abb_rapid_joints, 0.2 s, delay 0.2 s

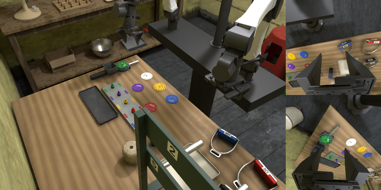R joints 14 13 105 47 83 -22, 399 -210 147, 22 19 -96, -60 80 2, 71. L joints -22 7 98 77 90 -25, 289 414 210, -4 -1 -100, 5 100 -2, 75. Camera 901 828 823, -35 -64 -68, -87 50 -3
T_ROB_R: MoveAbsJ [13.9,13.4,104.7,46.7,82.6,-22.0], vmax, fine, tool0;
T_ROB_R: g_MoveTo 71.0;
T_ROB_L: MoveAbsJ [-22.2,7.5,98.4,76.7,90.2,-24.9], vmax, fine, tool0;
T_ROB_L: g_MoveTo 75.0;

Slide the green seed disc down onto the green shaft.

T_ROB_R: MoveAbsJ [11.0,17.4,106.5,38.3,73.5,-37.9], vmax, fine, tool0;
